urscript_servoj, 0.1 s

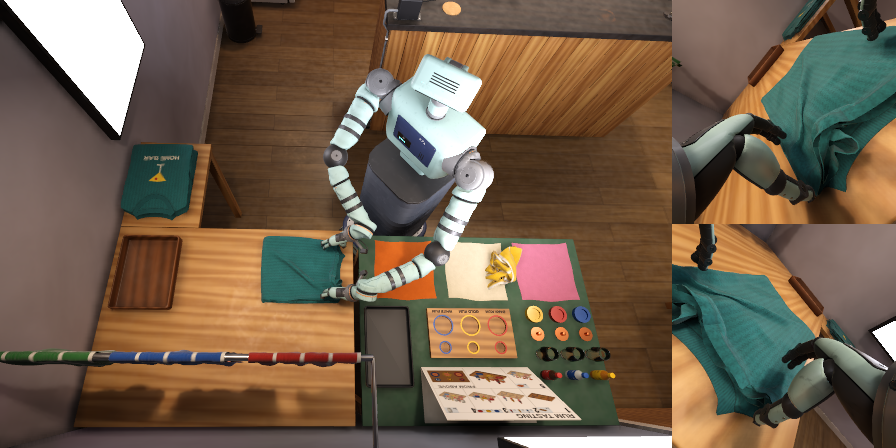R joints 78 2 -95 66 77 -108 160, 481 49 51, 7 -4 -100, 82 -57 8, 70, tips 13 -2 104, 17 81 105, 3 80 105. L joints 43 29 -26 60 77 -59 -15, 608 204 49, 6 -4 -100, -76 65 -8, 70, tips 13 2 104, 18 -81 105, 3 -81 105. Torso joints 316. Base. Camera 826 373 1495, -27 -26 -93, -77 64 4
servoj([1.3548, 0.0357, -1.6536, 1.1448, 1.3412, -1.8810, 2.7975]) # right
rq_move(34) # right
set_thumb([0.013, -0.002, 0.104]) # right
set_index([0.017, 0.081, 0.105]) # right
set_middle([0.003, 0.080, 0.105]) # right
servoj([0.7450, 0.5138, -0.4603, 1.0507, 1.3462, -1.0377, -0.2568]) # left
rq_move(33) # left
set_thumb([0.013, 0.002, 0.104]) # left
set_index([0.018, -0.081, 0.105]) # left
set_middle([0.003, -0.081, 0.105]) # left
set_torso([0.316])
set_base([0.000, 0.000, 0.0000])

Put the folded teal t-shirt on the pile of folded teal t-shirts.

servoj([1.3188, 0.0014, -1.6758, 1.0748, 1.2931, -1.8342, 2.7704]) # right
set_middle([0.003, 0.081, 0.105]) # right
servoj([0.7413, 0.4865, -0.4594, 0.9886, 1.3418, -0.9878, -0.3250]) # left
rq_move(32) # left
set_index([0.018, -0.080, 0.106]) # left
set_base([0.000, 0.000, 0.0002])
